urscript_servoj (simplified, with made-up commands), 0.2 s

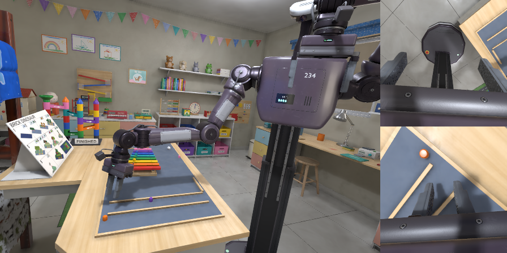R joints 23 16 44 62 -26 -78 -19, 516 -557 72, 25 -1 -97, -3 -100 0, 30. L joints 164 13 -124 110 -50 63 -172, 375 26 522, 0 0 -100, 0 -100 0, 110. Torso joints 832. Base. Camera 974 -55 484, -89 -41 -20, -43 90 10
right: servoj([0.3983, 0.2830, 0.7755, 1.0858, -0.4570, -1.3605, -0.3366])
right: rq_move(186)
left: servoj([2.8595, 0.2281, -2.1666, 1.9186, -0.8704, 1.0909, -3.0059])
left: rq_move(0)
set_torso([0.832])
set_base([0.000, 0.000, 0.0000])

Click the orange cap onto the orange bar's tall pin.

right: servoj([0.4727, 0.3045, 0.6516, 0.9656, -0.3879, -1.2932, -0.3133])
left: servoj([2.8603, 0.2291, -2.1656, 1.9200, -0.8707, 1.0912, -3.0050])
set_base([0.000, 0.000, -0.0001])
